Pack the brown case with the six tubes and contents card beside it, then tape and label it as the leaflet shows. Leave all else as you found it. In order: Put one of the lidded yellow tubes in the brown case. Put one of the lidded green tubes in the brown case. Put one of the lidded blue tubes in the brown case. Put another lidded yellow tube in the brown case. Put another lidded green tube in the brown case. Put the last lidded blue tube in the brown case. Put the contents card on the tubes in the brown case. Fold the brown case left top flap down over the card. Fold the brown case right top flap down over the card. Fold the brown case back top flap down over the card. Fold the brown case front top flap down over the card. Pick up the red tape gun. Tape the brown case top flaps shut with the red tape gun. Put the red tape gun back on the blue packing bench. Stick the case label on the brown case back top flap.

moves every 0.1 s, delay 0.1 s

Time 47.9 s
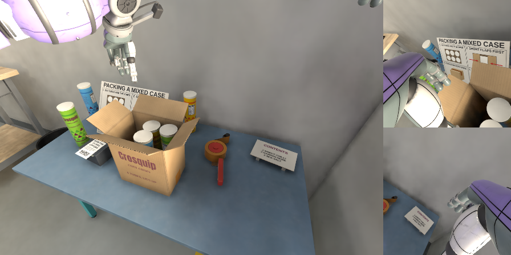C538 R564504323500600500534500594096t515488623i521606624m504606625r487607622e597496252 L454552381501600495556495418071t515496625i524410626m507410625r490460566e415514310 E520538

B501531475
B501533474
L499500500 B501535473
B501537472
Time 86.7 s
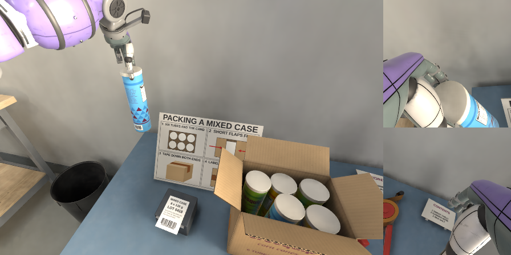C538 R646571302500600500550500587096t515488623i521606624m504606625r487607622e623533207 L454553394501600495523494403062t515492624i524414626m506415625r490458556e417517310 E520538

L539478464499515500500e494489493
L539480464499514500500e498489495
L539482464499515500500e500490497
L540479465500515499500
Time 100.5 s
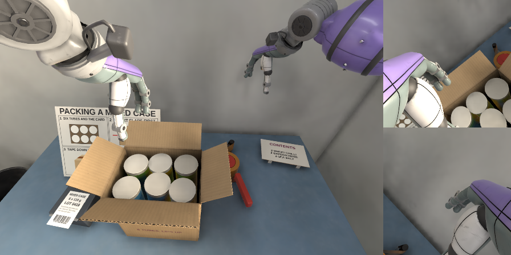C542 R553572385495600499481500598089t515494624i524595626m506600625r490540566e603532301 L470556318499600492485492401072t515497625i524409626m506410625r490460566e403507256 E475542

R500515507495516511500t500513500i500489500m500488500 L458497494502492501500
R500515507495515511500t500512500i500489500m500488500 L451496493502491501500
R500515506496515512500t500513500i500488500m500488500 L449497492502491501500e477503465
R501516507496516512500t500513500i500489500m500488500 L447497492501491501500
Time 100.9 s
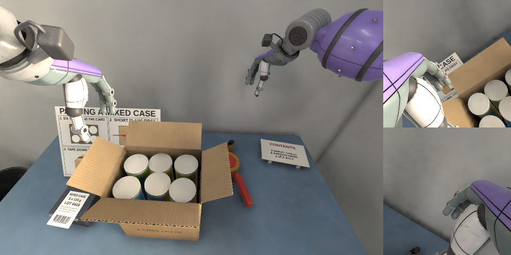C542 R553578388478597494502506600058t515510624i524581626m506584625r490540566e603534302 L451555315498600495497494400072t515497625i524409626m506410625r490460566e393509244 E475542

R502516507495516512500t500511500i500488500m500488500 L448496492501492501500
R501517507495515511500t500510500i500488500m500488500 L448497492501492500500
R501516507495516511500t500509500i500494500m500488500 L447496491502491500500
R501516506495516511500t500509500i500495500m500495500 L447496490502491500500
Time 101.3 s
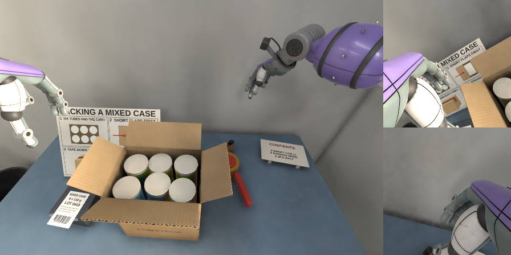C542 R552586391459591495526517595028t515524624i524567626m506568625r490540566e601535303 L426553311499600497511497401072t515497625i524409626m506410625r490460566e386514229 E475542

R501516506495516512500t500503500i500497500m500495500 L448496490501492500500e491507470
R501516506496515512500t500504500 L449496491501492500500e493507472
R501516506496515511500t500504499i500496499m500496499 L448496491501492500500e494507473
R501515506496516511500t500501500i500499500m500499500 L450495491501492500500
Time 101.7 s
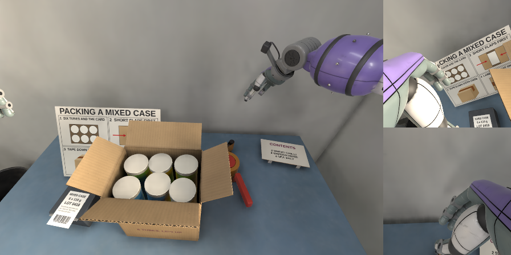C542 R552591393445584499540527588021t515529624i524564625m506564625r490540566e601537303 L408551308500600499521499402072t515497625i524409626m506410625r490460566e382517217 E475542

R501518506495516511500t500501500 L452497491501492500500
R501516506495515511500t500499500i500502500 L462497492501494500500
R500516505495515511500i500501500 L472499494501496500500
R500516505495516512500 L484499497
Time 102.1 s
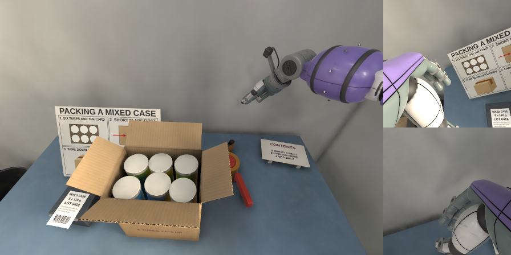C542 R552598396432573508554542573021t515529624i524564625m506564625r490540566e600540304 L391550304501600500530500405072t515497625i524409626m506410625r490460566e381519210 E475542

R501516505495516512500 L493499499500499501500
R501516505496516511500
R501514505496515511500
R500515504495515512500
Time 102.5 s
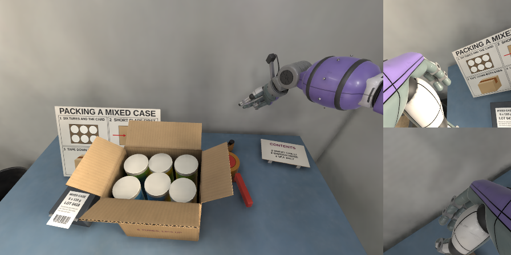C542 R552604399423561520560556557021t515529624i524565626m506564625r490540566e598542305 L390550304500600500530500405072t515497625i524409626m506410625r490460566e381520209 E475542

R500514504495515512500
R500514503495515512500e497503502
R501512503495515512500
R501511503495514513500
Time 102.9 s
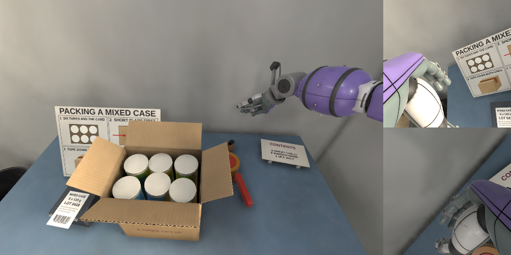C542 R552608400420550532560569541021t515529624i524565626m506564625r490540566e597544306 L390550304500600500530500405072t515497625i524409626m506410625r490460566e381520209 E475542

R500512502495514513500
R500512502495514513500
R500511502495514513500
R501510502496514513500
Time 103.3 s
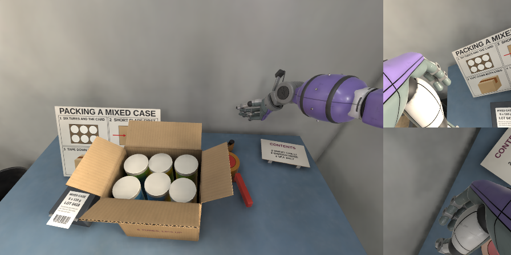C542 R552613402419538545552582524021t515529624i524565626m506564625r490540566e596547306 L390550304500600500530500405072t515497625i524409626m506410625r490460566e381520209 E475542

R501510501495514513500
R501509501495515513500
R500508501495514513500
R500509500495514513500
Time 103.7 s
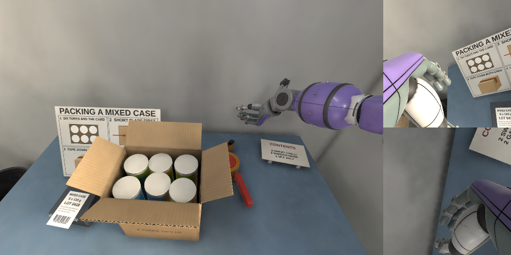C542 R552616403425525561536593507021t515529624i524565626m506564625r490540566e596550306 L390550304500600500530500405072t515497625i524409626m506410625r490460566e381520209 E475542

R500509500495514513500
R500508500495513514500
R500507501495512515500
R501507500495512515500
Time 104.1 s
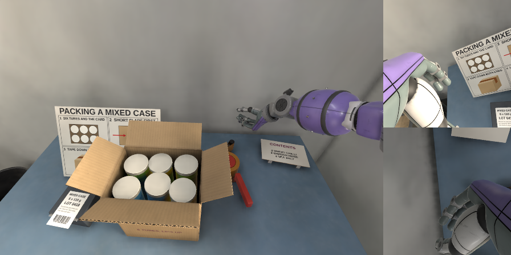C542 R553619404432516571519598496021t515529624i524565626m506564625r490540566e595553305 L390550304500600500530500405072t515497625i524409626m506410625r490460566e381520209 E475542

R501507500495512515500
R501506500495512515500
R500506499495512514500
R501505499495512515500
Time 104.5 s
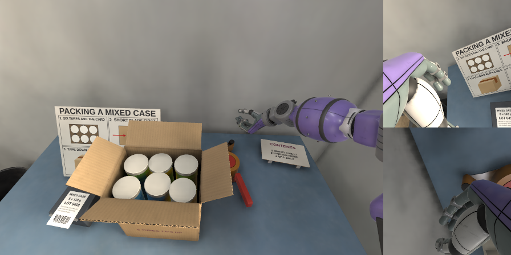C542 R553621404443509582497599487021t515529624i524565626m506564625r490540566e595556304 L390550304500600500530500405072t515497625i524409626m506410625r490460566e381520209 E475542

R500505499495512515500
R501505499495512515500
R501505499495513515500
R502505499495512515500
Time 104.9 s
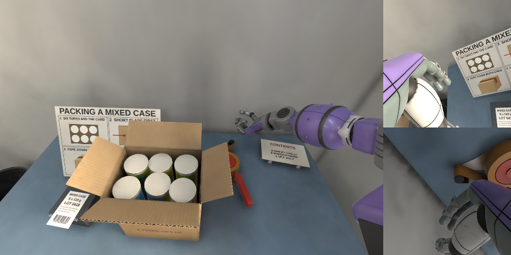C542 R554623404457504590472595483021t515529624i524565626m506564625r490540566e596559302 L390550304500600500530500405072t515497625i524409626m506410625r490460566e381520209 E475542

R502504499496511515500
R503504498496511516500
R503504498495511516500
R503504497495510516500
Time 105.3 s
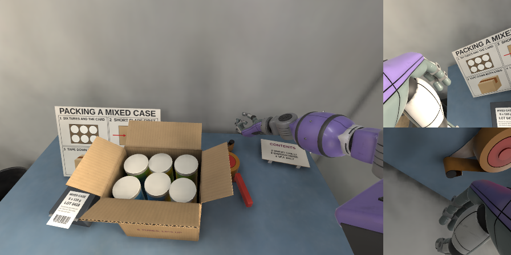C542 R556625403471502596449585483021t515529624i524565626m506564625r490540566e596564300 L390550304500600500530500405072t515497625i524409626m506410625r490460566e381520209 E475542

R504504498495510516500
R505504497495511517500
R504503498496511516500
R504504497496511516500
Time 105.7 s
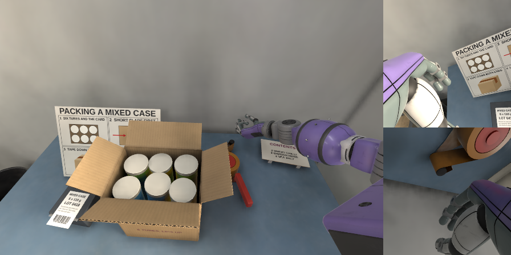C542 R558627402488505599427567488021t515529624i524565626m506564625r490540566e596568296 L390550304500600500530500405072t515497625i524409626m506410625r490460566e381520209 E475542

R505504497496510516500
R506504496495510516500
R506504496495511517500
R507503496496511517500
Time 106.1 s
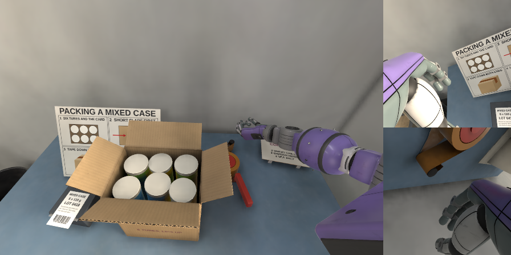C542 R561628401500510600413549495021t515529624i524565626m506564625r490540566e597573292 L390550304500600500530500405072t515497625i524409626m506410625r490460566e381520209 E475542

R507504495497510517500
R507504495497509516500
R508505495497509517500
R508504495497510517500
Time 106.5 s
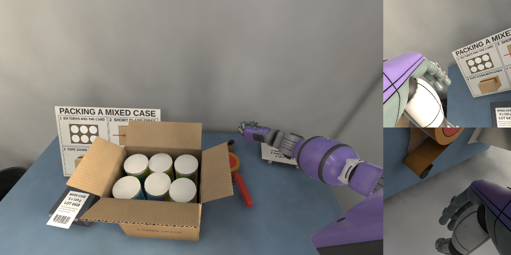C542 R565630399510516598404527506021t515529624i524565626m506564625r490540566e596578288 L390550304500600500530500405072t515497625i524409626m506410625r490460566e381520209 E475542

R509505494496510517500
R509504494496510517500
R509504494497510517500
R510505493497510517500
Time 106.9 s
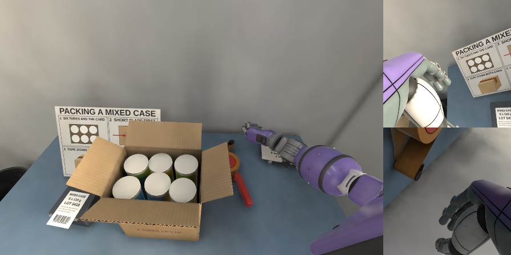C542 R569632396519525595402503519021t515529624i524565626m506564625r490540566e595583282 L390550304500600500530500405072t515497625i524409626m506410625r490460566e381520209 E475542

R511505492497509516500
R511505492497509516500
R511505492498510517500
R511506491498510518500e495511486
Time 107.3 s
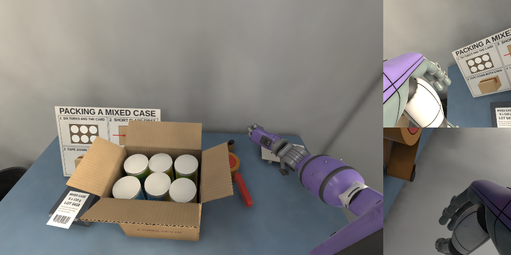C542 R574635392525536590409478534021t515529624i524565626m506564625r490540566e594588277 L390550304500600500530500405072t515497625i524409626m506410625r490460566e381520209 E475542

R512506490499510517500e496510486
R513506490499510517500
R513508489499510517500
R513506489499510517500
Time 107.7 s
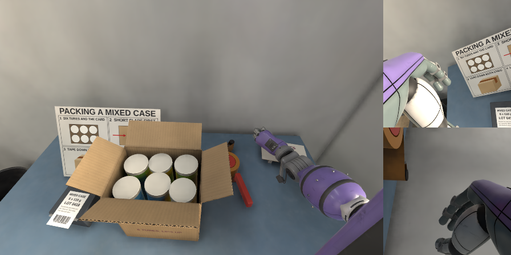C542 R579638388527543586420460545021t515529624i524565626m506564625r490540566e593592271 L390550304500600500530500405072t515497625i524409626m506410625r490460566e381520209 E475542

R513506488498510517500
R513507488498510518500
R513506488499510517500
R514508487499510517500
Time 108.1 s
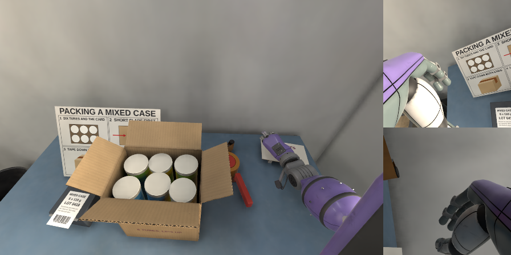C542 R584641383527552581440443557021t515529624i524565626m506564625r490540566e590595265 L390550304500600500530500405072t515497625i524409626m506410625r490460566e381520209 E475542

R514508486500510516500
R511506489501507512500
hold
R501500499
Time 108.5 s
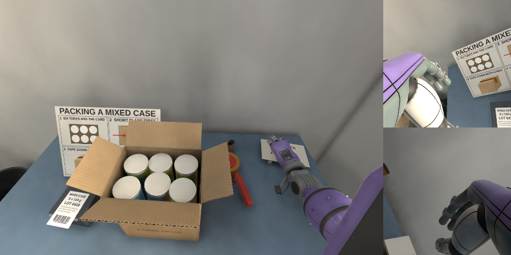C542 R589643379526556578456434561021t515529624i524565626m506564625r490540566e589598261 L390550304500600500530500405072t515497625i524409626m506410625r490460566e381520209 E475542

hold
hold
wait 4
R507504493500504507500
R513507485501508514500
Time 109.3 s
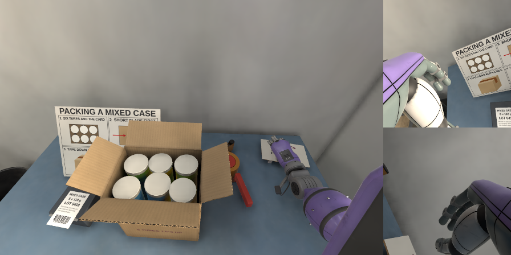C542 R589644378525557578460433562021t515529624i524565626m506564625r490540566e588598260 L390550304500600500530500405072t515497625i524409626m506410625r490460566e381520209 E475542

R516509481501510517500
R516509481501511517500
R517510481501511517500
R516509481501511517500
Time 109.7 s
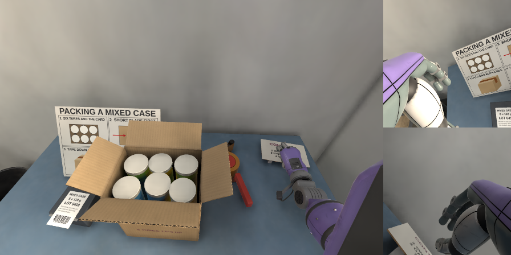C542 R596648370522562575487425565021t515529624i524565626m506564625r490540566e585601253 L390550304500600500530500405072t515497625i524409626m506410625r490460566e381520209 E475542

R516510482501511516500
R514512484501511516500
R512517491501508512500
R510522498501505508500
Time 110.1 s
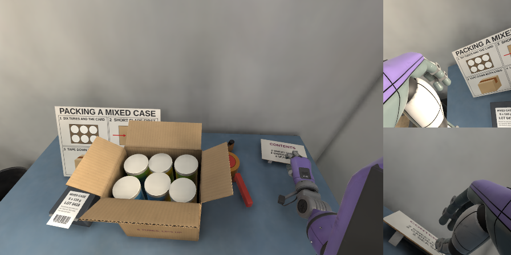C542 R602654364518566573514424564021t515529624i524565626m506564625r490540566e582603250 L390550304500600500530500405072t515497625i524409626m506410625r490460566e381520209 E475542

R507524506 L500500500
R504522509
R502513506
hold
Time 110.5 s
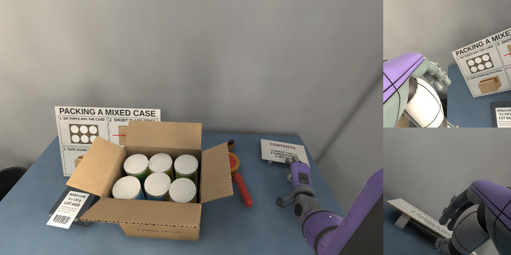C542 R604661366518565574515424563021t515529624i524565626m506564625r490540566e581602259 L390550304500600500530500405072t515497625i524409626m506410625r490460566e381520209 E475542

hold
hold
R499503507
R499505515
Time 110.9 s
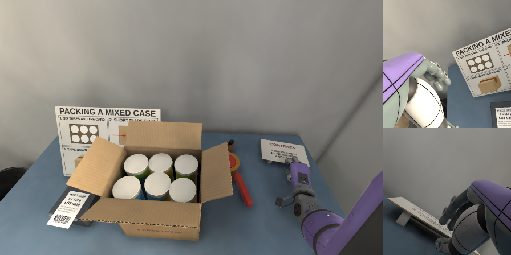C542 R604662367518566573515424564021t515529624i524565626m506564625r490540566e581602261 L390550304500600500530500405072t515497625i524409626m506410625r490460566e381520209 E475542

R501503519
R503502519
R504501517
R504500516
